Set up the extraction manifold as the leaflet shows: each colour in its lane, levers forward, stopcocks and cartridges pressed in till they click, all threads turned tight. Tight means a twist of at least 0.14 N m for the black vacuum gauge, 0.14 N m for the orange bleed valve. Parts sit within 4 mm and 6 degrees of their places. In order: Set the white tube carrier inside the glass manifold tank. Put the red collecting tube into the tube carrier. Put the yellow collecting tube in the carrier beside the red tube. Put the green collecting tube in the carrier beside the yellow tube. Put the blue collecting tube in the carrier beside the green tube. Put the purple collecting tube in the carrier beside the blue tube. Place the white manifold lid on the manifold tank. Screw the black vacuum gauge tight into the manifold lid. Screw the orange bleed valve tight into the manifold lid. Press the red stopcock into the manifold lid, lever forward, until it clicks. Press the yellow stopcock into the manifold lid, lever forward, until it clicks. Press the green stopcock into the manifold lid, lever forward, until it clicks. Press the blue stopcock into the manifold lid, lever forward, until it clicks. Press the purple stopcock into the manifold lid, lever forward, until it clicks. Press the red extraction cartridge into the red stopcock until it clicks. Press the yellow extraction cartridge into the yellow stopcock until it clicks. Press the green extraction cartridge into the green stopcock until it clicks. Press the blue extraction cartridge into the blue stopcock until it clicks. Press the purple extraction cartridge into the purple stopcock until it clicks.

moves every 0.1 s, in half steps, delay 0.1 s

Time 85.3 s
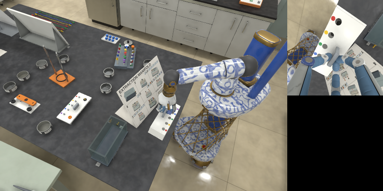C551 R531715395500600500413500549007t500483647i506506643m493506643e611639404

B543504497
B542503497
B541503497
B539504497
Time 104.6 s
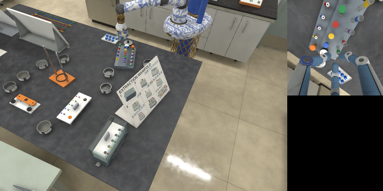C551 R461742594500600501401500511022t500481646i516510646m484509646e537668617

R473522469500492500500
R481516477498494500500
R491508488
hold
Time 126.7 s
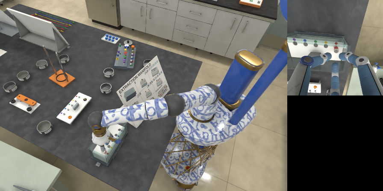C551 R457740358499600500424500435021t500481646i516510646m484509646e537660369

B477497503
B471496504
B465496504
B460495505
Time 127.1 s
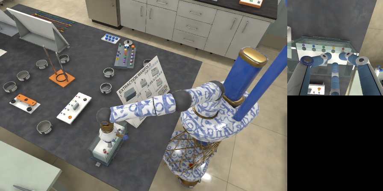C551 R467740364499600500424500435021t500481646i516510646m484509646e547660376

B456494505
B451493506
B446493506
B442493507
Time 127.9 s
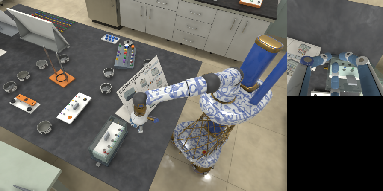C551 R507740390499600500427500432021t500481646i516510646m484509646e586660405

R500500500 B429491509
B428491509
B426490509
B426490509
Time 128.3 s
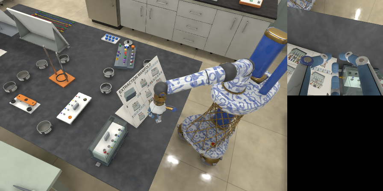C551 R532740407499600500429500430021t500481646i516510646m484509646e611660424

B426490509
B427491509
B428491509
B430491508
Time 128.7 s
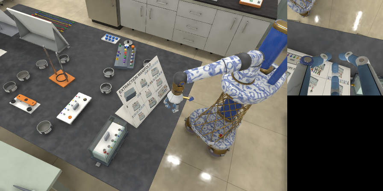C551 R558740425499600500431499428021t500481646i516510646m484509646e636660444

B432491508
B434491508
B437491508
B441492507
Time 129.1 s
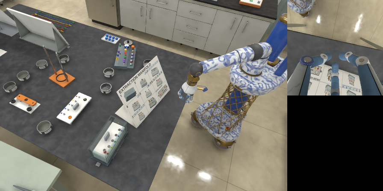C551 R580740443499600500433499426021t500481646i516510646m484509646e658660463

B445493506
B449494506
B453494506
B458495505
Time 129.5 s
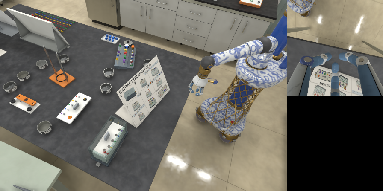C551 R597740456499600500434499425021t500481646i516510646m484509646e674660479

B464495504
B469496504
B475497503
B481498502
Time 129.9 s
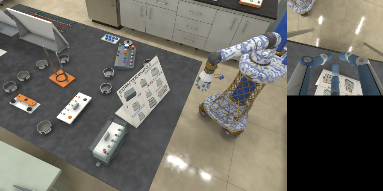C551 R607740465499600500435499424021t500481646i516510646m484509646e684660488

B487498502
B492499501
B497499500
B499496500
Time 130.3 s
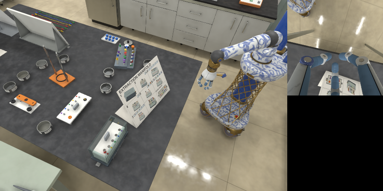C551 R610740468499600500435499424021t500481646i516510646m484509646e687660491

B498492501
B496487501
B495482501
B494478501
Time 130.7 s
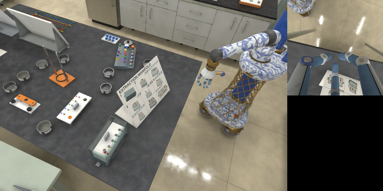C551 R608740472499600500435500424021t500481646i516510646m484509646e685660496

B493474501
B491469501
B490465501
B489462502
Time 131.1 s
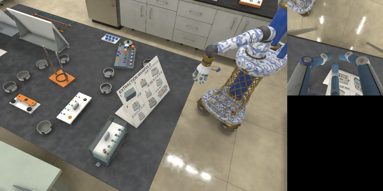C551 R603740484499600500435500424021t500481646i516510646m484509646e679660508

B488459502
B487456502
B487453502
B486450502
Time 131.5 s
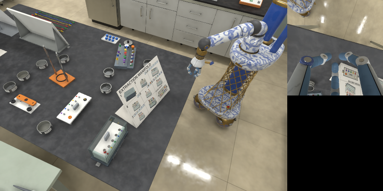C551 R595740501499600500436500423021t500481646i516510646m484509646e672660525

B485449502
B484448502
B484446502
B484445502
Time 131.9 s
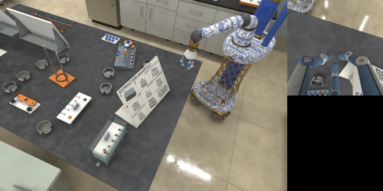C551 R585740521499600500436500423021t500481646i516510646m484509646e662660546

B485445503
B485445503
B484446502
B484447502
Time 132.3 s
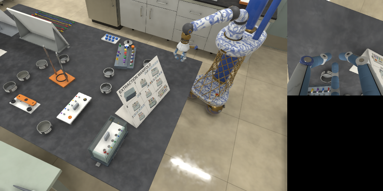C551 R575740542499600500437500422021t500481646i516510646m484509646e652660567

B485448502
B486450502
B486452502
B486455502
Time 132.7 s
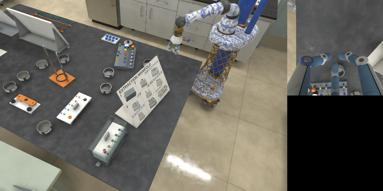C551 R566740561499600500437500422021t500481646i516510646m484509646e642660587

B487457502
B489461502
B490464502
B491468501
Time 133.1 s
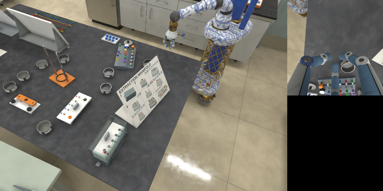C551 R558740577499600500438500422021t500481646i516510646m484509646e634660603

B492472501
B493476501
B494480501
B496485501
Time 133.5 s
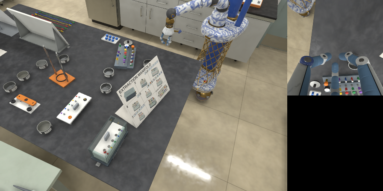C551 R553740586499600500438499421021t500481646i516510646m484509646e630660613

B497490500
hold
B500498500
B504496502
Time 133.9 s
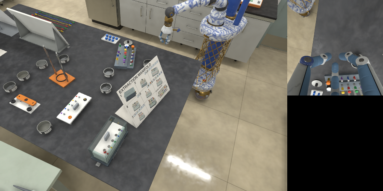C551 R552740589499600500438499421021t500481646i516510646m484509646e628660615

B509492503
B514488504
B518484505
B522480507
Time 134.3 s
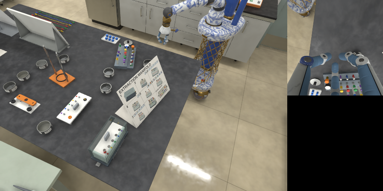C551 R546740587499600500439499421021t500481646i516510646m484509646e622660614

B527476509
B531473510
B533470510
B536467511
